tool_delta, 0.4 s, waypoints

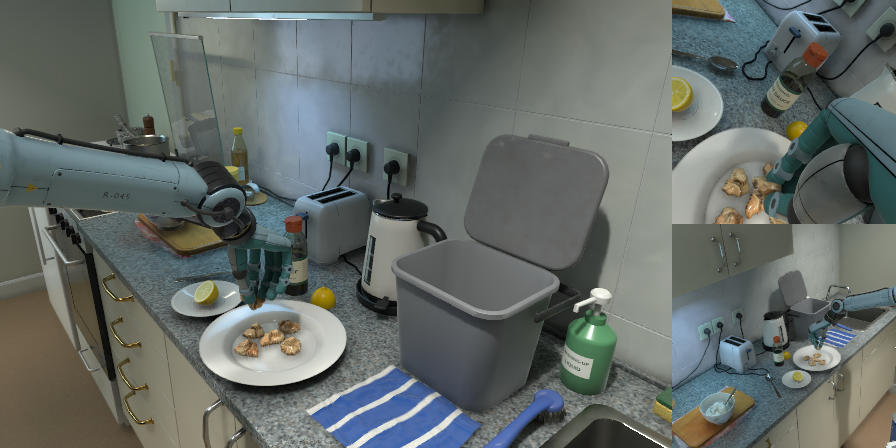R -148 474 840, -1 100 1, 39 0 92, 4, tips 17 39 148, 25 61 150, 5 61 149, -15 58 145, -33 60 130. Camera 599, 0 38 93, 100 0 0

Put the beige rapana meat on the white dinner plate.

R455460567500499502496t502508498i499493498m500499499r500500500l500501500
